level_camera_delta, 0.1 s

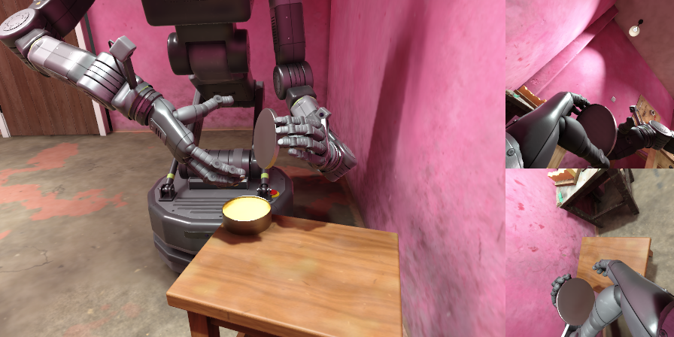R -37 169 524, 94 16 31, 11 70 -70, 96, tips 15 -21 118, 21 115 118, 4 115 120, -13 116 116, -28 114 96. L 22 179 544, -94 -16 -31, -34 58 74, 96, tips 15 14 122, 21 -101 125, 4 -103 125, -13 -97 122, -27 -96 106. Camera 774, -2 40 92, 100 5 0

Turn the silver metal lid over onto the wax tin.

R532508510498505504500t500499500i500500500m500500500r500500500l500500499 L500500500500500500490t500491503i500508502m500500500r500500500l500500500
